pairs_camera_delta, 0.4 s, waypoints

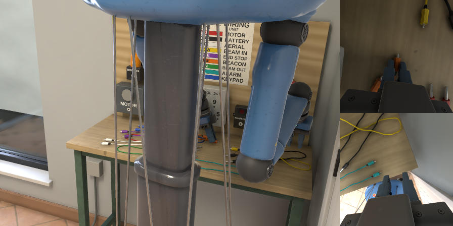R 450 107 1266, 17 76 63, 85 20 -48, 27. L 205 125 1687, 33 93 17, -38 30 -87, 13. Base. Camera 699, 3 -94 -34

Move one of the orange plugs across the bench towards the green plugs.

R: position x=+0 y=+0 z=+0 | L: position x=-74 y=-36 z=-124 rotation rx=+1.3 ry=+24.1 rz=+10.0 grip=-13 | base forward=+0 left=+0 turn_left=+0.0
